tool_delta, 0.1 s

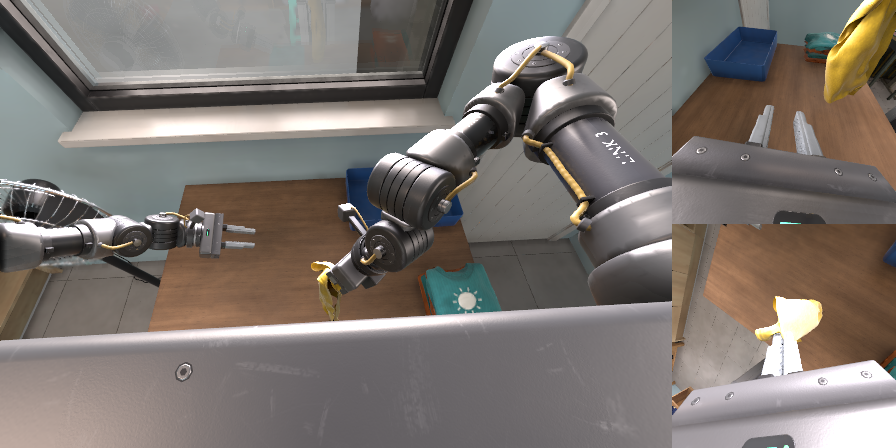R 1 535 172, -42 91 4, 65 27 71, 3. L -237 674 323, 90 41 11, 6 14 -99, 29. Base. Camera 854, 0 88 48, 100 0 0

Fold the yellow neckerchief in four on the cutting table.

R482488506503499510497 L500500500 B500500500
